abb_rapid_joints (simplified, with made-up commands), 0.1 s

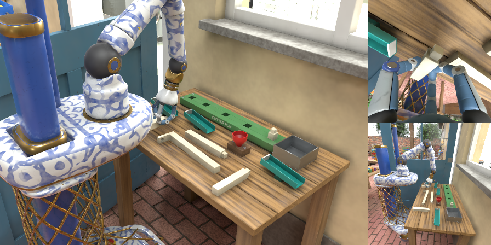R joints -9 50 5 119 11 29 95, 350 111 64, -32 8 -94, -5 -100 -7, 18, tips 0 -27 146, 4 11 141, -6 11 140. Torso joints 580. Base. Camera -445 -968 800, 57 66 -48, 76 -65 1
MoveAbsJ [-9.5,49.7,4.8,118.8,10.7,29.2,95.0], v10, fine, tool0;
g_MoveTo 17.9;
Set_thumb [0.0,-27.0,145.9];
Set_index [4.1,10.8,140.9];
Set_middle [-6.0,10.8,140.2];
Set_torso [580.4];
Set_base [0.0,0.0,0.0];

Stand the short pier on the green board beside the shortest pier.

MoveAbsJ [-9.6,48.5,4.7,119.0,10.7,30.3,95.1], v80, fine, tool0;
g_MoveTo 3.0;
Set_thumb [0.0,6.3,127.0];
Set_index [-17.8,-10.3,118.5];
Set_middle [15.0,-8.3,120.7];
Set_base [0.1,0.1,0.0];
